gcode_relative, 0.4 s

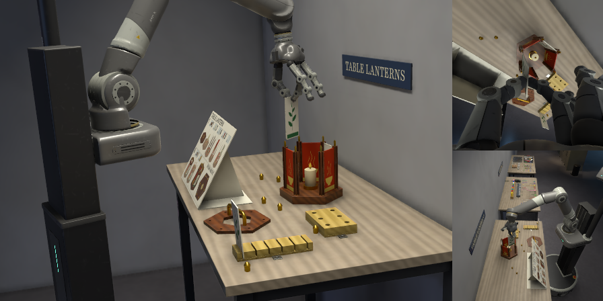R 646 -56 339, 4 -11 -99, 30 -95 12, 0, tips 0 -13 175, 30 99 175, 0 8 177, -30 94 177. Base. Camera -483 -1592 614, 48 85 -23, 86 -50 -6

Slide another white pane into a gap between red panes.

G91 G1 X-0.4 Y2.5 Z-20.3
